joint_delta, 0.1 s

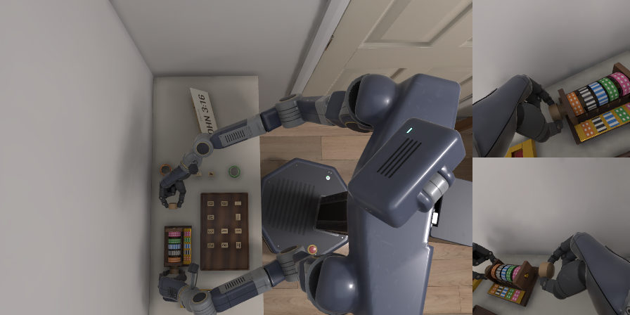R joints 6 33 -48 53 87 -32 -3, 541 133 78, -22 82 -53, 96 26 0, 13, tips 15 28 124, 16 67 125, 6 44 63, -10 43 56, -22 42 51. L joints 18 10 19 88 24 -67 -20, 482 355 42, 8 -27 -96, -96 -27 0, 15, tips 16 -26 124, 16 -67 125, 6 -45 63, -10 -43 56, -22 -42 51. Torso joints 658. Base. Camera 322 128 1405, 4 -15 -99, -97 -24 0

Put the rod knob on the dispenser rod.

R423504531435554544440487t501511497i501489497m500500500r500500500l501499501 L491498493504491504510485t503483496i501516495m500500500r500500499l500500500 B500500500
